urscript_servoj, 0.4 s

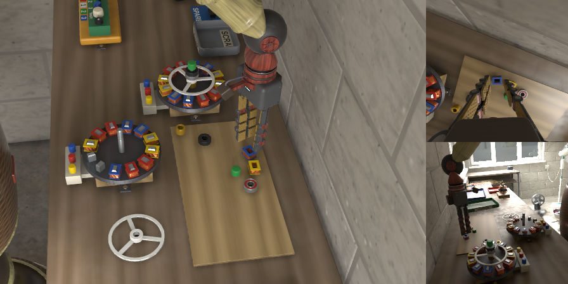R joints 6 38 30 68 0 44 -23, 712 -70 63, 0 0 -100, 30 -95 0, 34. Torso joints 258. Camera 356 -916 984, 21 66 -72, 96 -26 4
servoj([0.1031, 0.6628, 0.5194, 1.1861, 0.0005, 0.7663, -0.4087])
rq_move(190)
set_torso([0.258])

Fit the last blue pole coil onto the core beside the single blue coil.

servoj([0.1017, 0.7030, 0.5292, 1.1674, -0.0001, 0.7369, -0.4067])
rq_move(213)
